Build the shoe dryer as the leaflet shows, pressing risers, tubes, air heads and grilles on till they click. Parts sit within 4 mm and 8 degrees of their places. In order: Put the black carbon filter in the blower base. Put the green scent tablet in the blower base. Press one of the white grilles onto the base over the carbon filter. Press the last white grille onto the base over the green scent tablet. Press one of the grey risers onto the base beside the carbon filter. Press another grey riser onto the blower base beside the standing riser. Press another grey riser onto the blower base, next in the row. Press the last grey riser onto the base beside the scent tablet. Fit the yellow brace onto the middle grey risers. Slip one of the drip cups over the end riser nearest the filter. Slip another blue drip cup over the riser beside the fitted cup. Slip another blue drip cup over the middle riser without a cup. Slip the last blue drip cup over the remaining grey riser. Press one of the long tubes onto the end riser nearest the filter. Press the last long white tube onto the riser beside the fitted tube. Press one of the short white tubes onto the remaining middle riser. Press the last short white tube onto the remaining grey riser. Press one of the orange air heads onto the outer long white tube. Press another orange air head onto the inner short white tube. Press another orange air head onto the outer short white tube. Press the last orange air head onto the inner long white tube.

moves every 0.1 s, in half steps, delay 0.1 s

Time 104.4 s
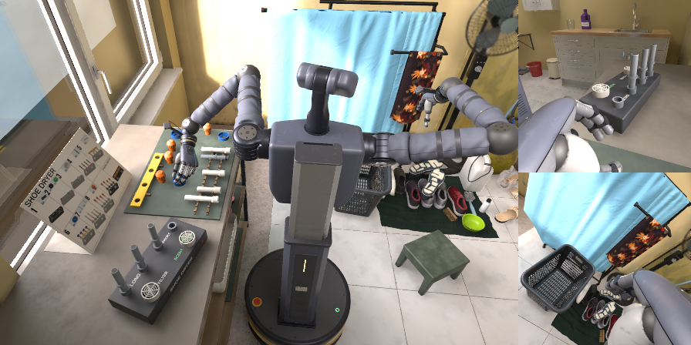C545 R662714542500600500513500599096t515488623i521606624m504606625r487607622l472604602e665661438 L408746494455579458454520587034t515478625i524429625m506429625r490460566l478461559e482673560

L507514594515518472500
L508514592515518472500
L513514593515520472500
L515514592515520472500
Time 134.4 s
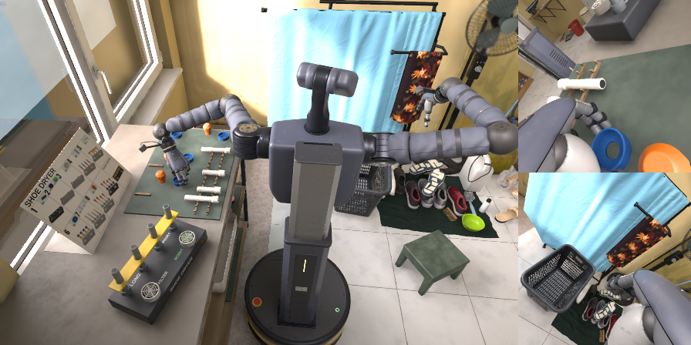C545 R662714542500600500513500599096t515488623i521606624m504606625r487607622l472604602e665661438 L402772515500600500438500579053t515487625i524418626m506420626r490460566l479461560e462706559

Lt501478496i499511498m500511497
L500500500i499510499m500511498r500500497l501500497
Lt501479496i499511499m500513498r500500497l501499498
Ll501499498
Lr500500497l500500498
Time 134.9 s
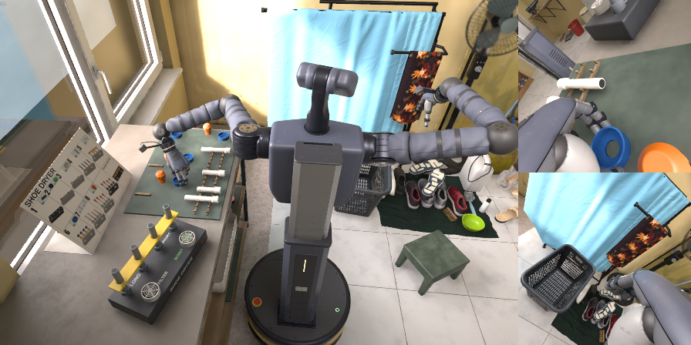C545 R662714542500600500513500599096t515488623i521606624m504606625r487607622l472604602e665661438 L402772515500600500438500579048t516484624i524420625m506421625r490460562l479461556e462707559

L500496500l500500498
L500476500r500500497l500500498
L499452494e501466506
L494434472500502500500r500499498l500499498e489462503
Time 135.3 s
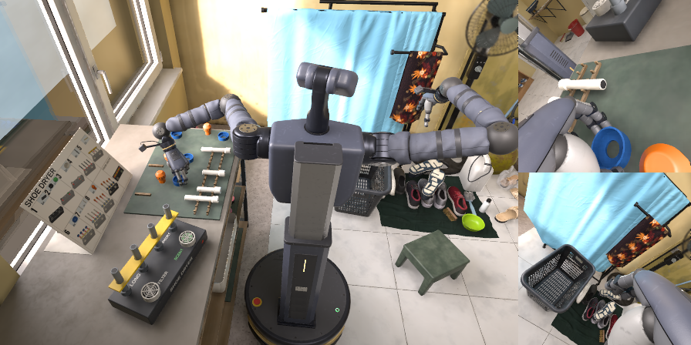C545 R662714542500600500513500599096t515488623i521606624m504606625r487607622l472604602e665661438 L402770515500600500438500579048t516484624i524421625m506422625r490460559l479460553e462706559

L489426446
L485432427500502500500
L482442416r499499499l500499499
L479452409498502499500e445482482
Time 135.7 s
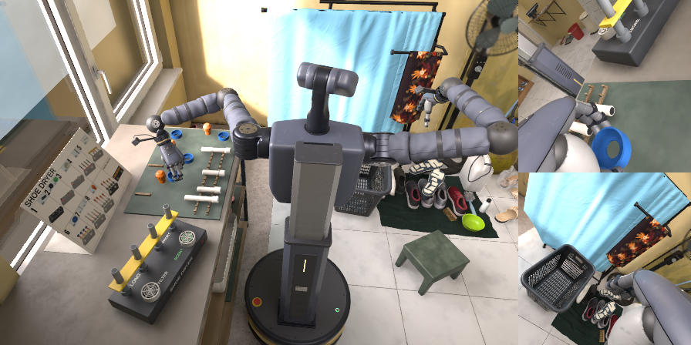C545 R662714542500600500513500599096t515488623i521606624m504606625r487607622l472604602e665661438 L399754503500600500439500580048t516484624i524421625m506422625r491459557l479459552e456698558

L478456406
L478460406498504499500t500479496r500498499
L479460405
L479460405497504501500e435488464
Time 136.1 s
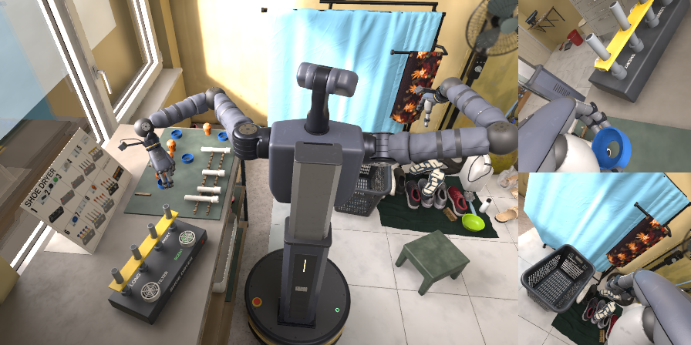C545 R662714542500600500513500599096t515488623i521606624m504606625r487607622l472604602e665661438 L395746485501600500441501581048t516484624i524421625m506422625r490458556l478458551e446695554

L479462405497504501500e436480462
L478462406500506500500e437484458
L479462405500506500500e438488452
L479462405497506501500e440488448
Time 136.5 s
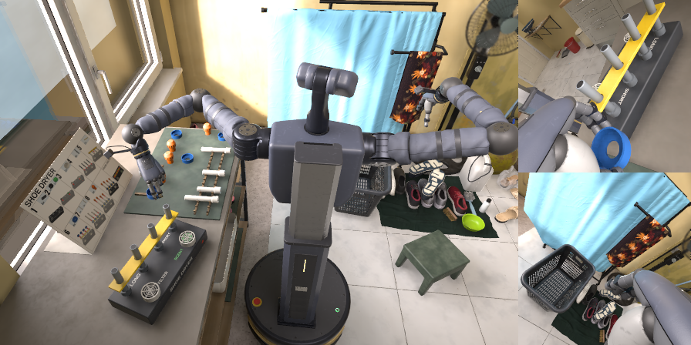C545 R662714542500600500513500599096t515488623i521606624m504606625r487607622l472604602e665661438 L391737465501600500443501582048t515484624i524421625m506421625r490457556l478458551e431692545

L481464403497508501500
L481464403499508502500
L481466403499508502500
L483468402499510502500
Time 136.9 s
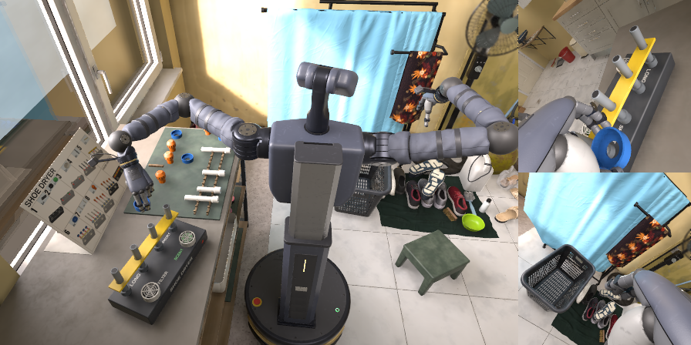C545 R662714542500600500513500599096t515488623i521606624m504606625r487607622l472604602e665661438 L387729443501600499448501585048t515484624i524421625m506421625r490457556l478458551e418689533

L484470401499510502500
L487474400500510500500
L490476399500510500500
L494480397499508502500
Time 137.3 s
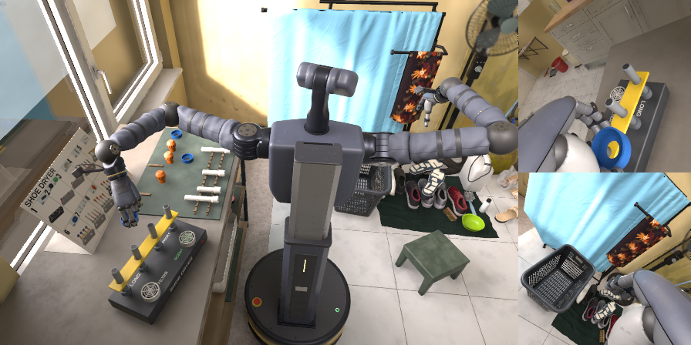C545 R662714542500600500513500599096t515488623i521606624m504606625r487607622l472604602e665661438 L383723422501600499454501589048t515484624i524421625m506421625r490457556l478458551e407688516

L496484396501508503500
L496488396502508501500
L498492397500508500500t502479496
L499502407499506502500
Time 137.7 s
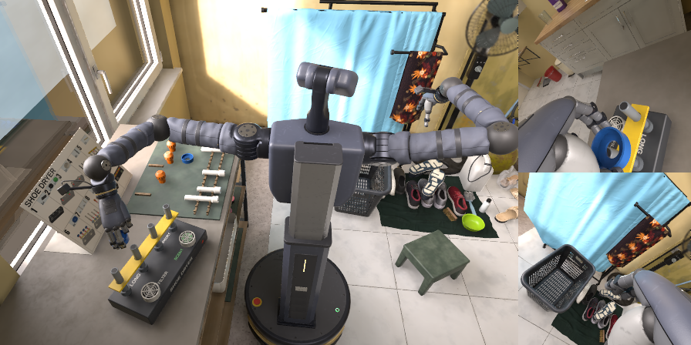C545 R662714542500600500513500599096t515488623i521606624m504606625r487607622l472604602e665661438 L382719399501600500460500592048t515484624i524421625m506421625r490457556l478458551e400689496

L499514422499506502500
L500524448
L499530471
L499520490
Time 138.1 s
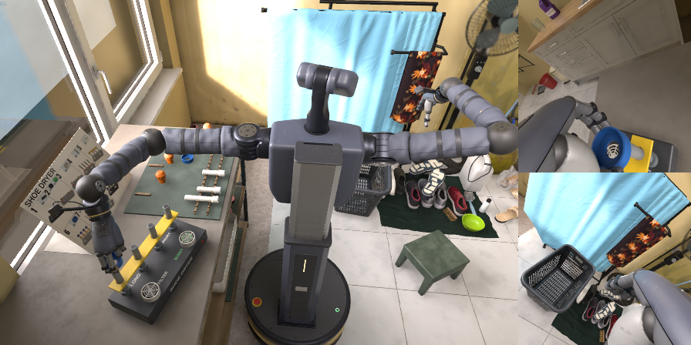C545 R662714542500600500513500599096t515488623i521606624m504606625r487607622l472604602e665661438 L382721382501600500464500593048t515484624i524421625m506422625r490457556l478458551e399691480

hold
L500500500
hold
hold
L497502501
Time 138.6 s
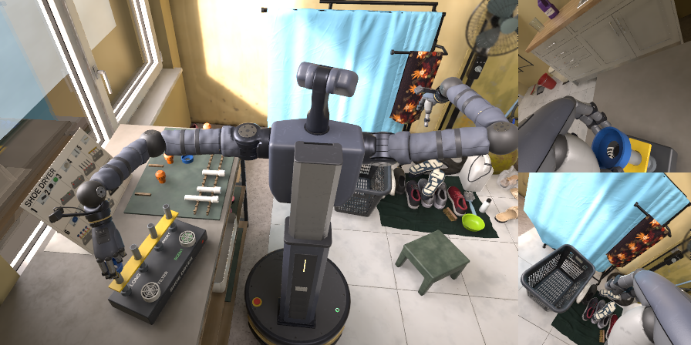C545 R662714542500600500513500599096t515488623i521606624m504606625r487607622l472604602e665661438 L382724381500600500464500593048t516484624i524421625m506422625r490457556l478458551e399692479

L496506502
L497508501
L500510500
L500512500
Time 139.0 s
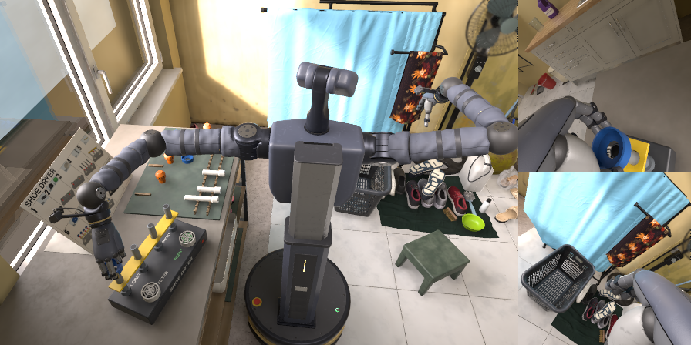C545 R662714542500600500513500599096t515488623i521606624m504606625r487607622l472604602e665661438 L381725381500600500464500593048t516484624i524421625m506422625r490457556l478458551e399692479

L500512500
L500512500
L499512502
L499510502
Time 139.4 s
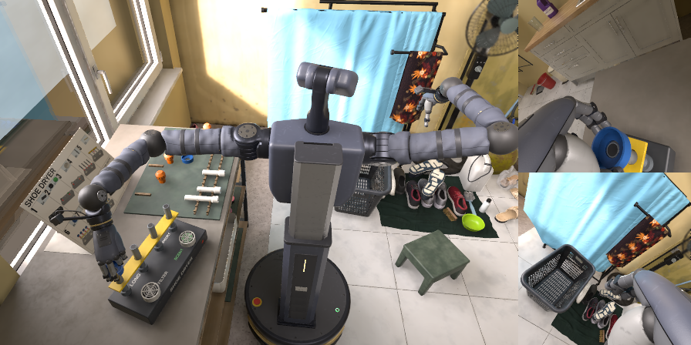C545 R662714542500600500513500599096t515488623i521606624m504606625r487607622l472604602e665661438 L381728381500600500464500593048t516484624i524421625m506422625r490457556l478458551e399692480

hold
hold
L501512498
L501524498
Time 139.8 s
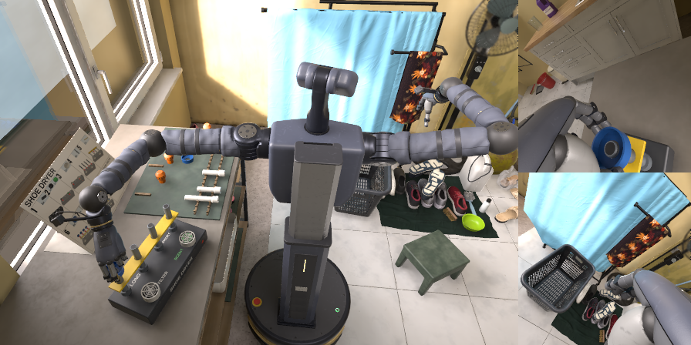C545 R662714542500600500513500599096t515488623i521606624m504606625r487607622l472604602e665661438 L381729381500600500464500593048t516484624i524421625m506422625r490457556l478458551e399692480

L500532500
L500532500
L500534500
L500534500
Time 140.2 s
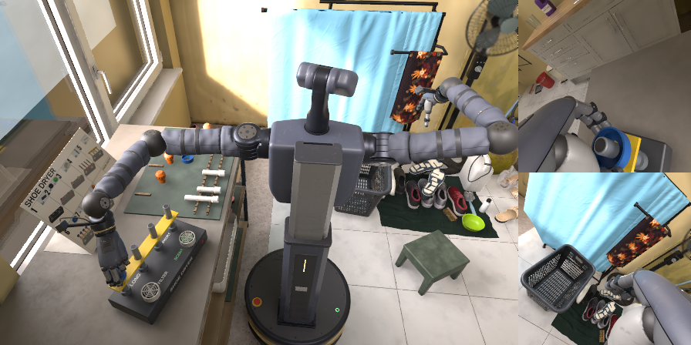C545 R662714542500600500513500599096t515488623i521606624m504606625r487607622l472604602e665661438 L381736381500600500464500593048t516484624i524421625m506422625r490457556l478458551e399692481

L500526500
L500520500
hold
L500502500
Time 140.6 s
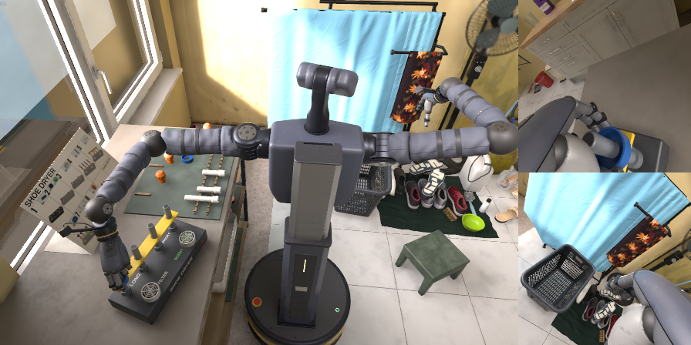C545 R662714542500600500513500599096t515488623i521606624m504606625r487607622l472604602e665661438 L381742381500600500464500593048t516484624i524421625m506422625r490457556l478458551e399693481

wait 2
Lt500489499i500505500m500506499
L500498500t500501500i500501500m500501500
Lt500502500i500499500m500499500
L500494500t500502500i500497500m500497500
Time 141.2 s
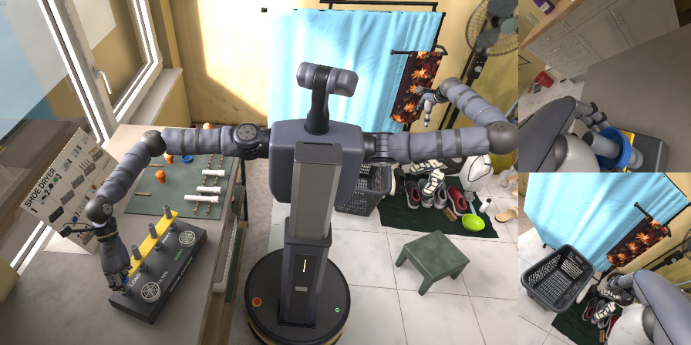C545 R662714542500600500513500599096t515488623i521606624m504606625r487607622l472604602e665661438 L381742381500600500464500593050t515486624i524421625m506421626r490457556l478458551e399693481

L500474500t500502500i500496500m500496500
L500448500t500506500i500493500m500493500r500501502l500501501
L501420503i500496500m500495500r500500504l501503503
L500406512499502497500t500503500m500497500r500501504l500501504
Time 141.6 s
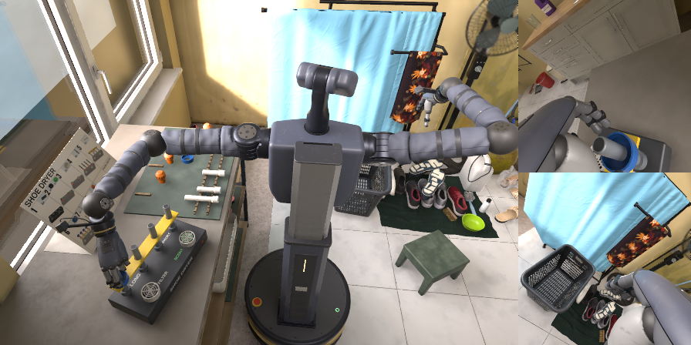C545 R662714542500600500513500599096t515488623i521606624m504606625r487607622l472604602e665661438 L381734381500600500464501593060t515490624i524415625m506415626r490457557l478459551e399692481

L494428548496502495500t500504500i500498500m500497500r500503504l500501503
L485462585490502494500t500503500r500503504l500499504
L480492608486502492500r500500503l501501505
L484512613486500492500r500499504
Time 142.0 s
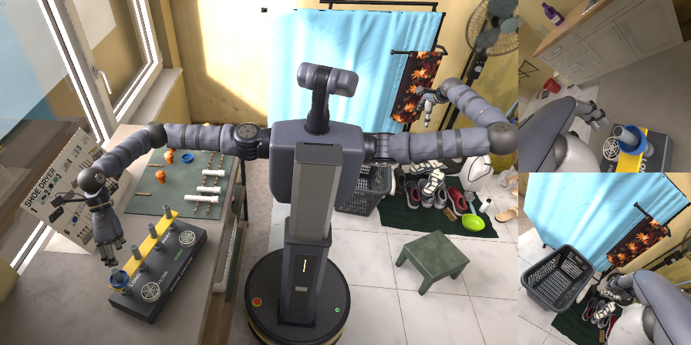C545 R662714542500600500513500599096t515488623i521606624m504606625r487607622l472604602e665661438 L379721397505600493465508593067t515495624i524412625m506412626r490460563l478460557e400689496

L488522610488500493500r500500502
L494526607493502493500r500500502
L503530605494502494500r500501501
L507532606496502495500
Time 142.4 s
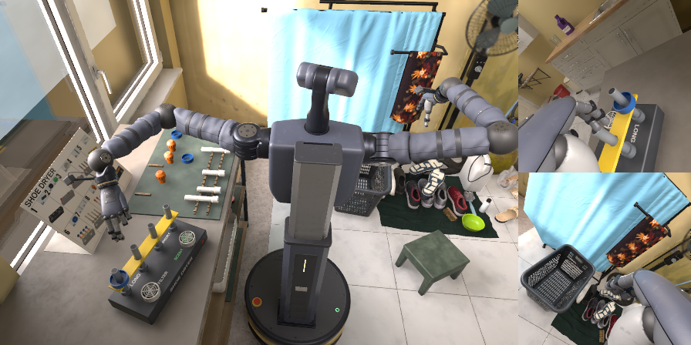C545 R662714542500600500513500599096t515488623i521606624m504606625r487607622l472604602e665661438 L377726417509599486467516593068t515495624i524412625m506412626r490459565l479461559e406687514

L510534605500502496500
L515534604
L520536600504502498500e555502567
L523536599e558496562
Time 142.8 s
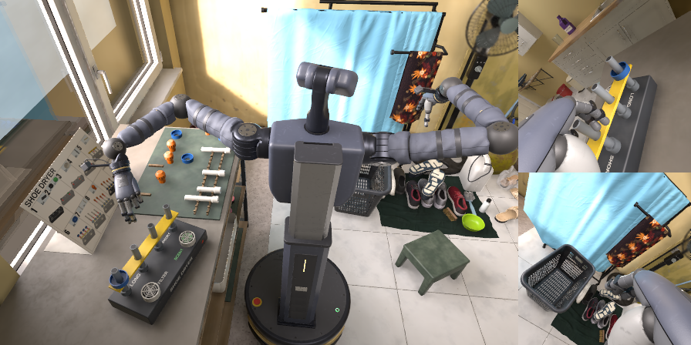C545 R662714542500600500513500599096t515488623i521606624m504606625r487607622l472604602e665661438 L380733440510598485468517593068t515495624i524412625m506412626r490460566l479461559e417689531

L525536600506502499500
L526534601507502500500
L526532601506502501500
L525532603506504501500e571504549
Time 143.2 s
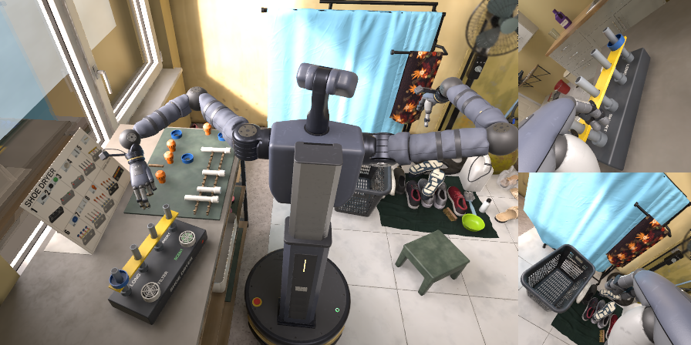C545 R662714542500600500513500599096t515488623i521606624m504606625r487607622l472604602e665662438 L386741462510599489470514594068t515495624i524412625m506412626r490460566l479461559e431689545

Re500496500 L525528603506504501500e571496542
L525526603506504501500e569498536
L527522604506504501500e570504532
L524520605503506502500e570498527
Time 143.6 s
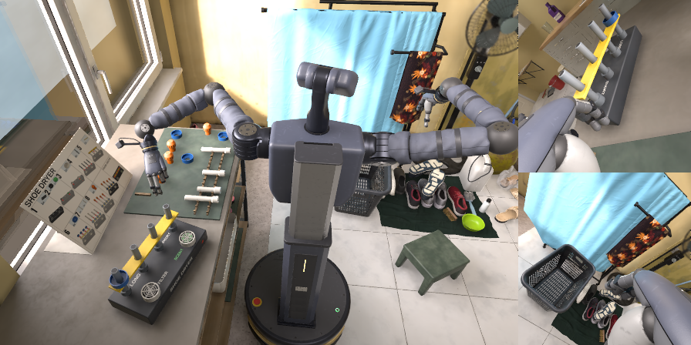C545 R662713542500600500513500599096t515488623i521606624m504606625r487607622l472604602e665660438 L392747487508599492473509596068t515495624i524412625m506412626r490460566l479461559e451690556

L524520605503506502500
L526516606506506501500
L524514605505506503500e560496514
L523514606505506503500
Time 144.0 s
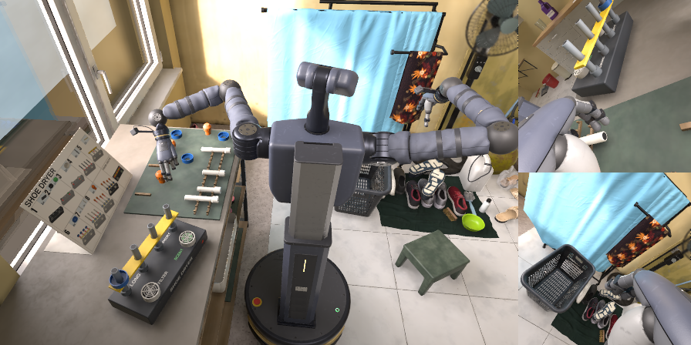C545 R662714542500600500513500599096t515488623i521606624m504606625r487607622l472604602e665661438 L397751508506600494477507597068t515495624i524412625m506412626r490460566l479461559e462691560

L523514606505506503500
L524516605505506503500e546502505
L524518605505508503500e540502504
L522522604505508503500e533508504
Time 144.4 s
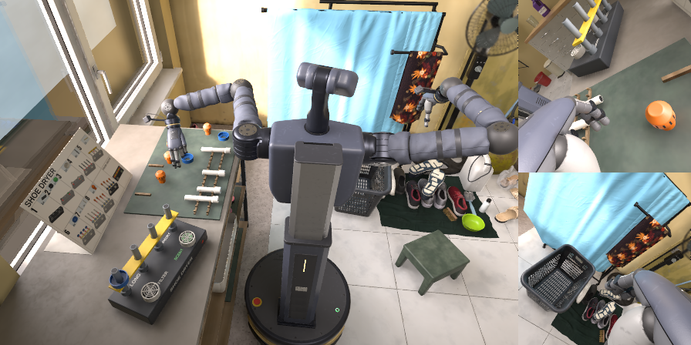C545 R662714542500600500513500599096t515488623i521606624m504606625r487607622l472604602e665661438 L402754531503600497481503598068t515495624i524412625m506412626r490460566l479461559e474691562

L522528594504506505500e528514501
L518532580502504504500e519516500
L512534557503504502500e507516500
L506532532
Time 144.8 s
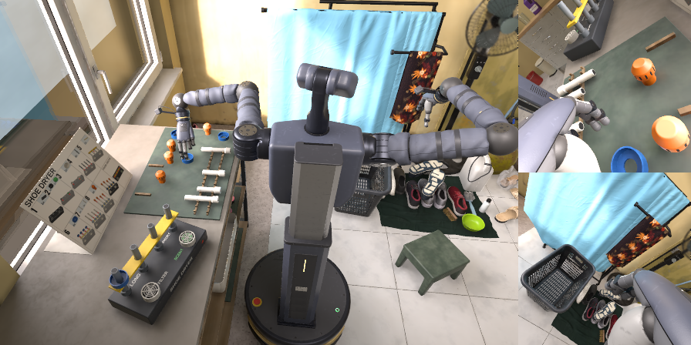C545 R662714542500600500513500599096t515488623i521606624m504606625r487607622l472604602e665662438 L406761550500600499486501599068t515495624i524412625m506412626r490460566l479461559e480694562

L503520514
hold
hold
hold
L498510496
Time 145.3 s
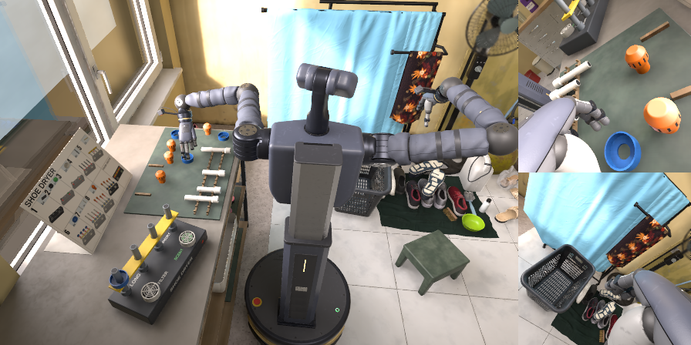C545 R662714542500600500513500599096t515488623i521606624m504606625r487607622l472604602e665662438 L407764553500600500486500599068t515495624i524412625m506412626r490460566l479461559e480696562

L494520494
L496528495
L498532499t500496500i500504500m500504500
L500528500t500488500i500512500m500512500
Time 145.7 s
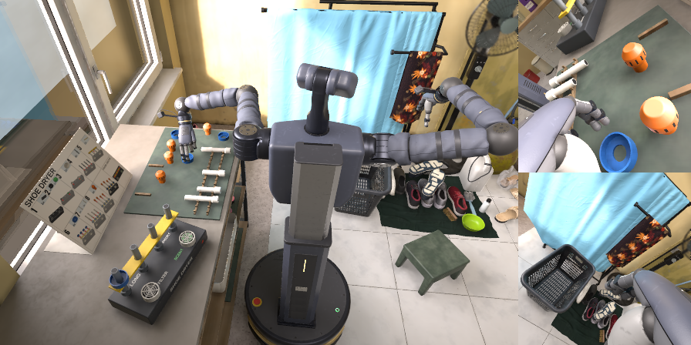C545 R662714542500600500513500599096t515488623i521606624m504606625r487607622l472604602e665662438 L406768552500600500486500599068t515495624i524412625m506412626r490460566l479461559e479699562

L500520500t500488500m500512500
L500510500t500496500i500501500m500502499
Lt500490499i499503500m500503499r500499498l500500498
Lt501482497i499507499m500507498r500500497
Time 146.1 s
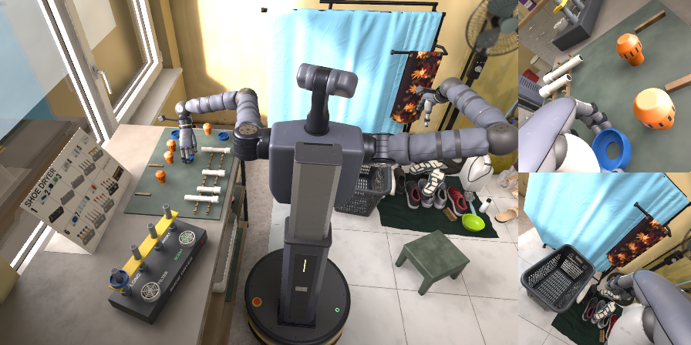C545 R662714542500600500513500599096t515488623i521606624m504606625r487607622l472604602e665662438 L406772552500600500486500599051t515487625i524421626m506421626r490460566l479461559e479701562

Lt501479497i499511499m500511498r500500497l501500497
Lt501479496i499512498m500513497r500500497
Li499512498r500500497l501499497
Lr500500497
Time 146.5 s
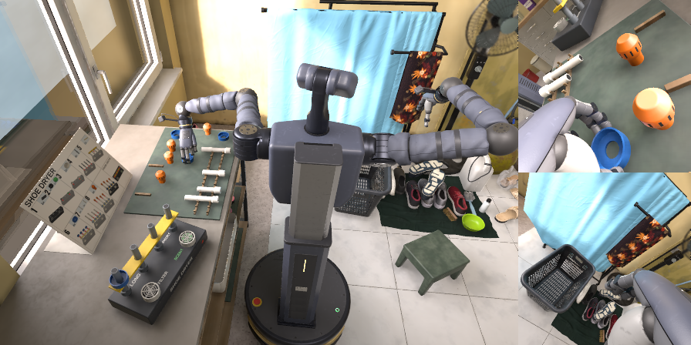C545 R662714542500600500513500599096t515488623i521606624m504606625r487607622l472604602e665662438 L406772552500600500486500599047t515484624i524422625m506421625r490460562l479461556e479702562

Lt502478496r500500497l500500498
L500496500r500499497l500500498
L499474497e496478502
L497450493
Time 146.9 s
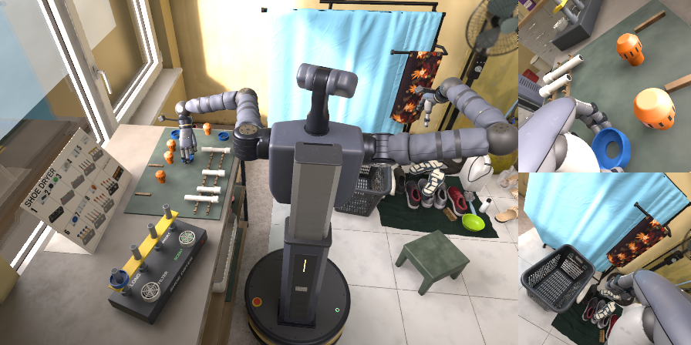C545 R662714542500600500513500599096t515488623i521606624m504606625r487607622l472604602e665662438 L406772552500600500486500599047t515484624i524422625m506421625r491460558l479460553e479701562

L494430472500498500500m500511498r499499498l500499498
L490422449499498497500
Re500502500 L485422429498496496500e493454500
L483430418497494498500e487456499
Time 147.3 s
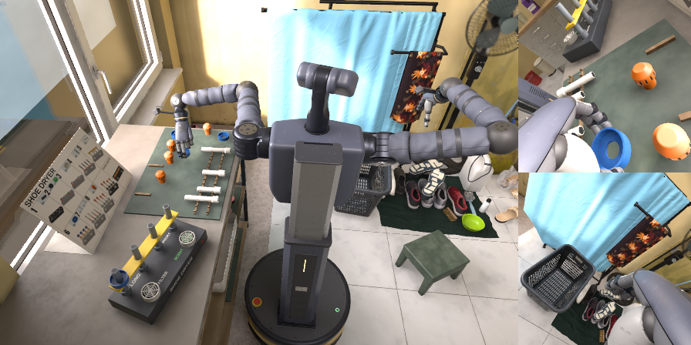C545 R662714542500600500513500599096t515488623i521606624m504606625r487607622l472604602e665661438 L404756545501600500485500599047t515484624i524422625m506421625r490459556l479459551e480693562

L481438413r500498499l500499500e485464498
L481442410498496499500e476472497
L483448407498494499500e470472495
L485454403e468474494
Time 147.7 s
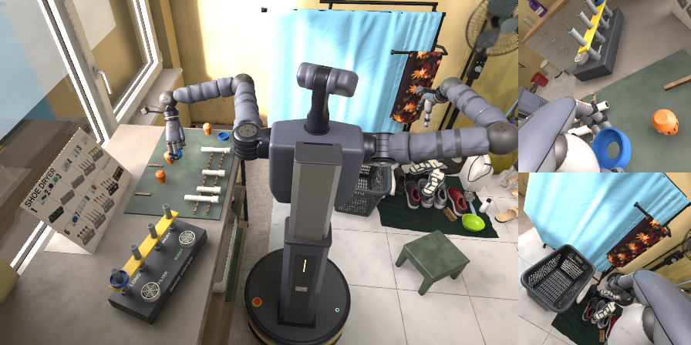C545 R662714542500600500513500599096t515488623i521606624m504606625r487607622l472604602e665661438 L401743525502600499482501598047t515484624i524422625m506421625r490457556l478458551e476685562

L487460400498496499500e467474493
L488462398e459476491
L491466398499498502500e454478487
L492470396501498503500e455474486
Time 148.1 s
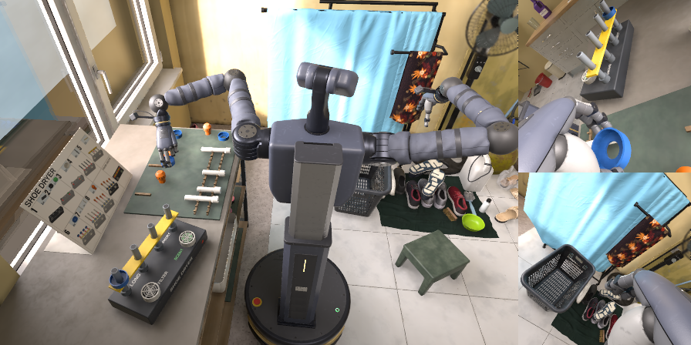C545 R662714542500600500513500599096t515488623i521606624m504606625r487607622l472604602e665661438 L398733501503600499479502598047t515484624i524422625m506421625r490457556l478458551e465677559

L492472396501498503500e446474480
L493474394502498501500e439476476
L493476394502498501500e435474471
L493478394e432472465
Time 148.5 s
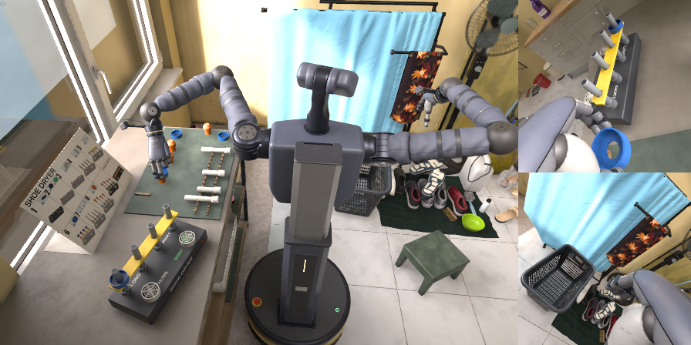C545 R662714542500600500513500599096t515488623i521606624m504606625r487607622l472604602e665661438 L396728481502600501478500597047t515484624i524422625m506421625r490457556l478458551e456673556

L493478394499498502500e431472459
L496478394501496503500e428474453
L496480394e428476446
L494480393501498503500e428478438
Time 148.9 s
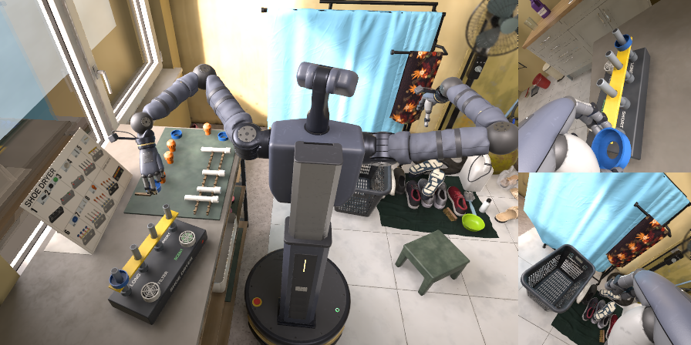C545 R662714542500600500513500599096t515488623i521606624m504606625r487607622l472604602e665661438 L395723458501600502476498597047t515484624i524422625m506421625r490457556l478458551e440666547

L494482393501496503500e429482432
L494482393e431488426
L493482394500496500500e434496424
L493484394499494502500e437504420
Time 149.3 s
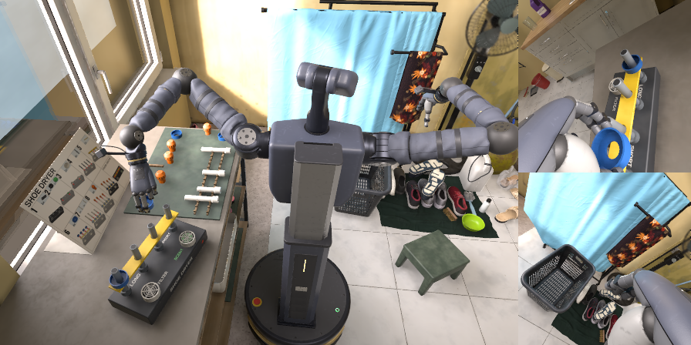C545 R662714542500600500513500599096t515488623i521606624m504606625r487607622l472604602e665661438 L394719434500600503474497596047t515484624i524422625m506421625r490457556l478458551e424662532

L491488393497492501500e439514417
R500500500 L490494395496492500500
L489508404496490500500
L490520421496490500500
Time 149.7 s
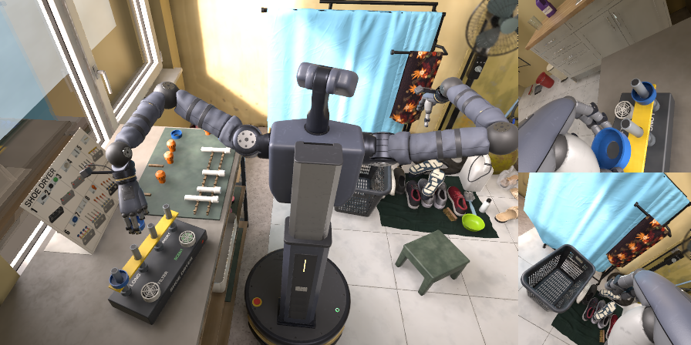C545 R662714542500600500513500599096t515488623i521606624m504606625r487607622l472604602e665661438 L392717411500600502468498595047t515484624i524422625m506421625r490457556l478458551e411665513

L494530449497494501500
L497534475
L498522492
hold
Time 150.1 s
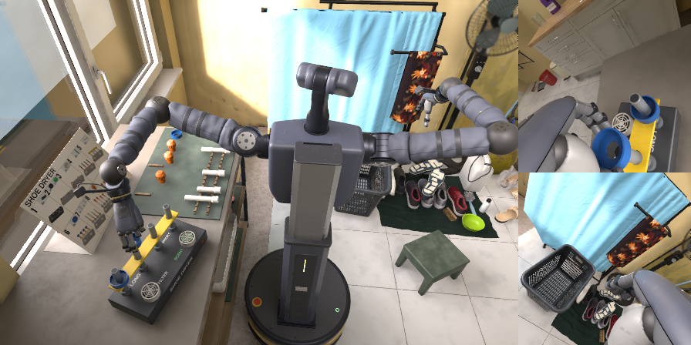C545 R662714542500600500513500599096t515488623i521606624m504606625r487607622l472604602e665661438 L391724402500600501464499593047t515484624i524422625m506421625r490457556l478458551e404673502

hold
hold
L500504500498498499500
L497506501499498497500
L497508501
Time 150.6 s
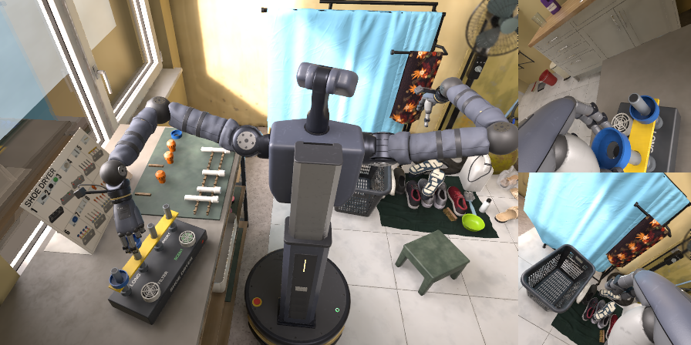C545 R662714542500600500513500599096t515488623i521606624m504606625r487607622l472604602e665661438 L391724401500600500464500593047t515484624i524422625m506421625r490457556l478458551e404673502

L500512500
L500512500
L500512500
L500510500
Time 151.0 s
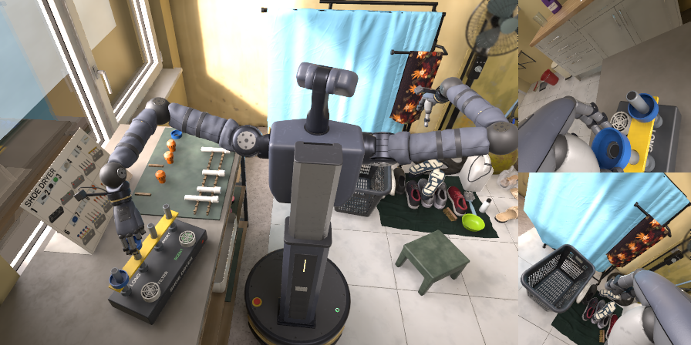C545 R662714542500600500513500599096t515488623i521606624m504606625r487607622l472604602e665661438 L390727402501600500464500593047t515484624i524422625m506421625r490457556l478458551e404674502

L500512500
L500510500
hold
hold
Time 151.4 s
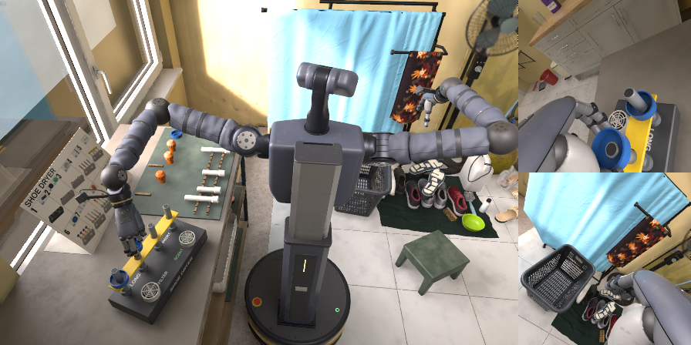C545 R662714542500600500513500599096t515488623i521606624m504606625r487607622l472604602e665661438 L390729402501600500464500593047t515484624i524422625m506421625r490457556l478458551e404674502

L500512500t503478496
L500524500
L500532500
L500534500
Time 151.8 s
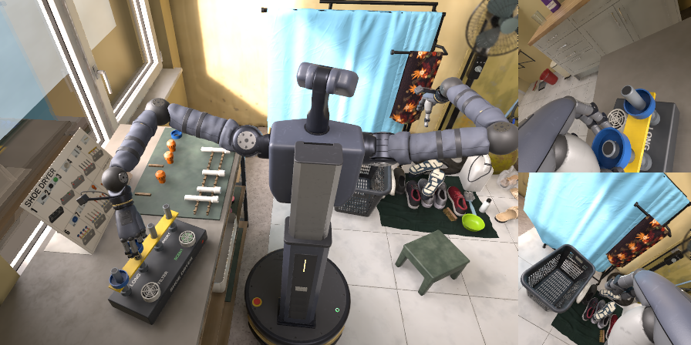C545 R662714542500600500513500599096t515488623i521606624m504606625r487607622l472604602e665661438 L390732402501600500464500593047t516484624i524422625m506422625r490457556l478458551e404674502

L500536500
L500534500
L500528500
L500518500
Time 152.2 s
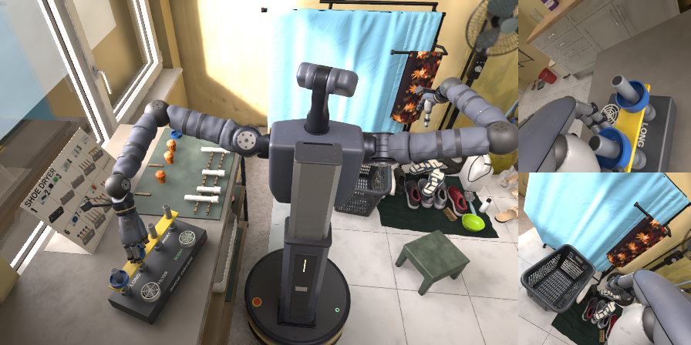C545 R662714542500600500513500599096t515488623i521606624m504606625r487607622l472604602e665661438 L390739402501600500464500593047t517484624i524422625m506422625r490457556l478458551e403676501

L500510500
hold
hold
hold
